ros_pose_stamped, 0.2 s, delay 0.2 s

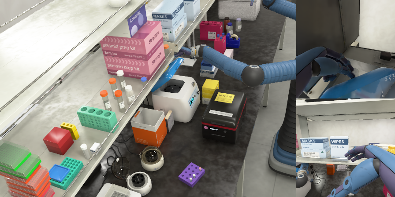R 581 -21 1404, 44 69 -58, 89 -25 38, 116, tips 15 -27 139, 23 111 142, 6 111 142, -11 111 137. L 937 461 1174, 51 78 -35, -67 10 -74, 3, tips 15 -33 144, 24 -51 142, 6 -51 142, -9 -31 71. Camera 177 2025 2231, 42 -67 -61, -89 -42 -14
right_pose: {position: {x: 0.5807, y: -0.0210, z: 1.4038}, orientation: {x: -0.655, y: -0.601, z: -0.441, w: 0.119}}
right_gripper: {position: 0.1162}
right_thumb: {thumb_x: 0.0150, thumb_y: -0.0270, thumb_z: 0.1387}
right_index: {index_x: 0.0230, index_y: 0.1107, index_z: 0.1422}
right_middle: {middle_x: 0.0061, middle_y: 0.1110, middle_z: 0.1421}
right_ring: {ring_x: -0.0106, ring_y: 0.1115, ring_z: 0.1375}
left_pose: {position: {x: 0.9371, y: 0.4607, z: 1.1744}, orientation: {x: -0.670, y: 0.477, z: 0.025, w: 0.568}}
left_gripper: {position: 0.0026}
left_thumb: {thumb_x: 0.0155, thumb_y: -0.0333, thumb_z: 0.1437}
left_index: {index_x: 0.0240, index_y: -0.0508, index_z: 0.1419}
left_middle: {middle_x: 0.0062, middle_y: -0.0510, middle_z: 0.1423}
left_ring: {ring_x: -0.0087, ring_y: -0.0315, ring_z: 0.0707}

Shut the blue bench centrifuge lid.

right_pose: {position: {x: 0.5807, y: -0.0210, z: 1.4041}, orientation: {x: -0.655, y: -0.601, z: -0.442, w: 0.119}}
left_pose: {position: {x: 0.8816, y: 0.4731, z: 1.1655}, orientation: {x: -0.691, y: 0.513, z: 0.009, w: 0.510}}
left_gripper: {position: 0.0050}
left_thumb: {thumb_x: 0.0143, thumb_y: -0.0308, thumb_z: 0.1437}
left_index: {index_x: 0.0238, index_y: -0.0510, index_z: 0.1420}
left_middle: {middle_x: 0.0062, middle_y: -0.0505, middle_z: 0.1416}
left_ring: {ring_x: -0.0087, ring_y: -0.0314, ring_z: 0.0713}
